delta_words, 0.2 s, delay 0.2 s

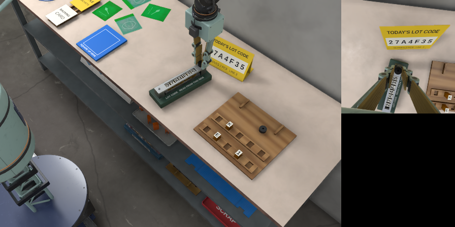R 97 1068 996, 0 100 -1, 67 0 -74, 27. Base. Camera 1986, -2 82 57, 100 3 0

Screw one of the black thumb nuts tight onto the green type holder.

R right 0 cw 9 open 15 B500500500
